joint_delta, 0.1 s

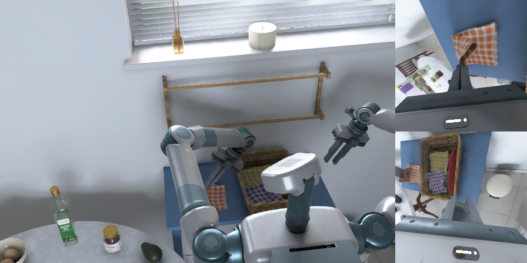R joints 122 65 -111 112 114 -71 45, 557 -308 219, 14 37 -92, -1 -93 -37, 29. L joints 105 13 -119 86 100 -104 58, 609 191 104, -14 62 -77, -19 -78 -59, 2. Torso joints 604. Base. Camera -752 311 1364, 81 -5 -58, -10 -99 -5

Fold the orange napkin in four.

L472449486455499482528498 B500500500
